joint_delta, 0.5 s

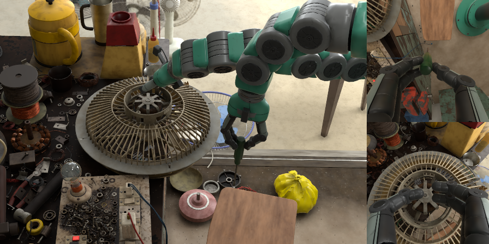R joints -11 28 -13 -3 -33 27 145, 929 80 193, 64 -25 -73, -36 -93 0, 12, tips 0 -15 130, 12 14 131, -12 14 131. L joints -7 7 12 19 -23 26 3, 600 289 272, 4 1 -100, -100 -3 -4, 11, tips 0 14 145, 12 -16 146, -12 -13 146. Camera 435 1195 1163, 24 -70 -67, -94 -35 3

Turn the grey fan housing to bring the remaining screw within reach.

R496505497498486500509500t500499500i500500500m500500500 L500500500500500500500489t500482491i500517493m500513495
